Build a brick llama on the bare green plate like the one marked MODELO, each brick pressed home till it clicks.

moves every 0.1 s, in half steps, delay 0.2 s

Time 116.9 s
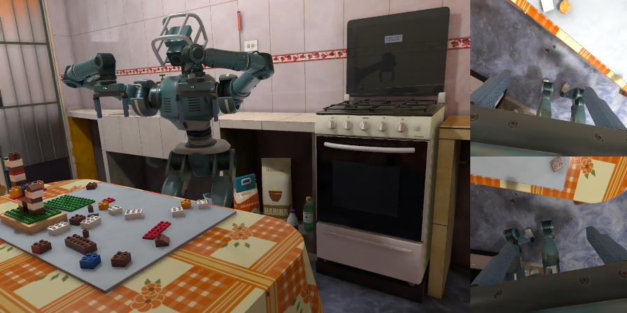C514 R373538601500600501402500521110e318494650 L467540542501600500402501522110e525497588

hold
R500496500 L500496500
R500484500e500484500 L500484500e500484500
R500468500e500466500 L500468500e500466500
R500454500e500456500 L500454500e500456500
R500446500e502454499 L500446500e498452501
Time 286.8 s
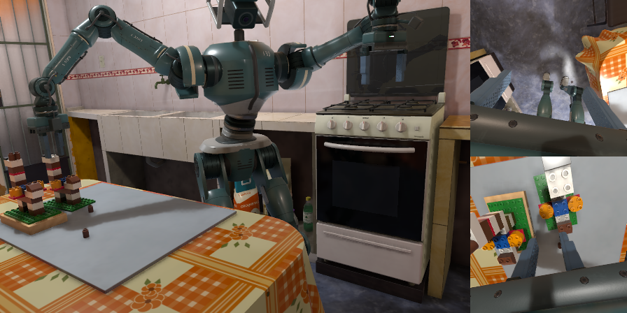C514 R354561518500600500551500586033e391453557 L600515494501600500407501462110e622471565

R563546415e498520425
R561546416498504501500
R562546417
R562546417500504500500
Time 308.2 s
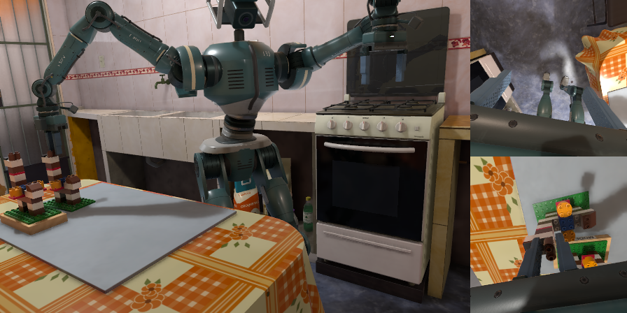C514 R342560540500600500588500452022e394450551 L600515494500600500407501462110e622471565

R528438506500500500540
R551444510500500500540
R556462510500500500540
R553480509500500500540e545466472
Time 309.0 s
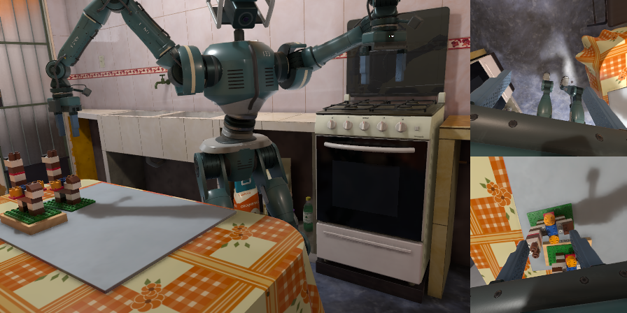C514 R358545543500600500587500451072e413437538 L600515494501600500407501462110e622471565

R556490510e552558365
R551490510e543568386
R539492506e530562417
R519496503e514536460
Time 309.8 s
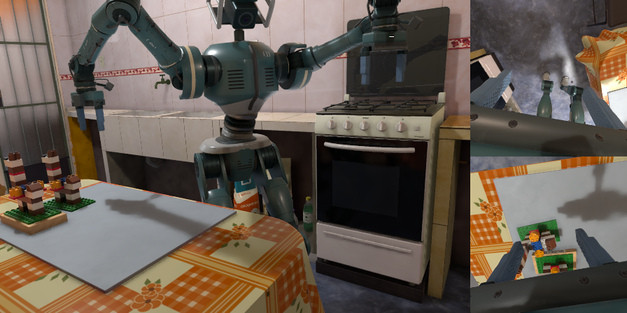C514 R374542546499600500587501451080e426452504 L600515494501600500407501462110e622471565

hold
hold
hold
hold
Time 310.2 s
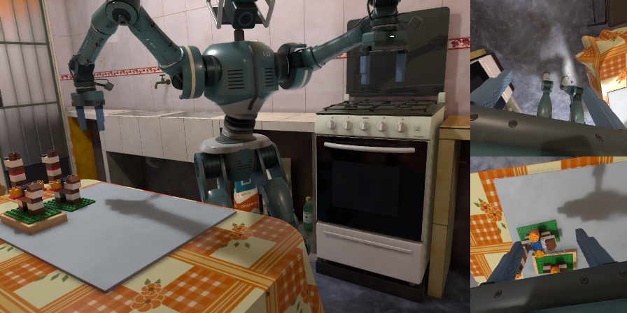C514 R374542546499600500587500451080e426452504 L600515494500600500407501462110e622471565

hold
hold
hold
hold
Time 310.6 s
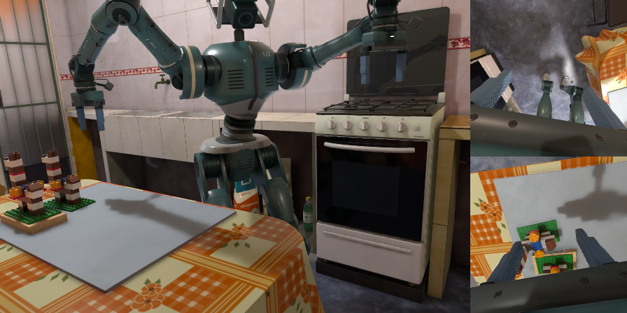C514 R374542546499600500587500451080e426452504 L600515494500600500407501462110e622471565

done
